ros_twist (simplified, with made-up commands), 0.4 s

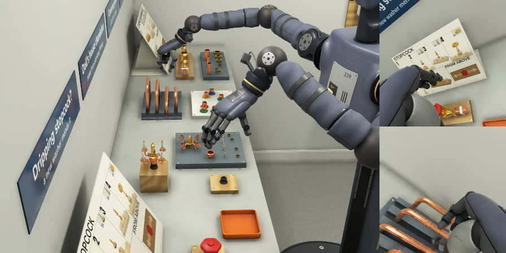R 488 -675 181, 6 -2 -100, 95 -31 6, 4, tips 15 32 124, 16 59 125, 6 44 74, -10 40 66, -21 39 59. L 588 165 329, 0 0 -100, -100 0 0, 96, tips 15 12 123, 21 -106 124, 4 -106 125, -13 -107 122, -28 -104 102. Camera 1033 1106 933, -30 -82 -49, -94 35 -1

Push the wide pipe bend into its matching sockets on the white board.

right_twist: {linear: {x: 0.002, y: -0.005, z: -0.126}, angular: {x: 0.01, y: 0.00, z: -0.02}}
right_gripper: {position: 0.007}
right_thumb: {thumb_x: 0.000, thumb_y: 0.000, thumb_z: 0.000}
right_index: {index_x: 0.000, index_y: 0.000, index_z: 0.000}
right_middle: {middle_x: 0.000, middle_y: 0.000, middle_z: 0.000}
right_ring: {ring_x: 0.000, ring_y: 0.000, ring_z: 0.000}
right_little: {little_x: 0.000, little_y: 0.000, little_z: 0.000}
left_twist: {linear: {x: 0.000, y: 0.000, z: 0.000}, angular: {x: 0.00, y: 0.00, z: 0.00}}
left_gripper: {position: 0.096}
left_thumb: {thumb_x: 0.000, thumb_y: 0.000, thumb_z: 0.000}
left_index: {index_x: 0.000, index_y: 0.000, index_z: 0.000}
left_middle: {middle_x: 0.000, middle_y: 0.000, middle_z: 0.000}
left_ring: {ring_x: 0.000, ring_y: 0.000, ring_z: 0.000}
left_little: {little_x: 0.000, little_y: 0.000, little_z: 0.000}
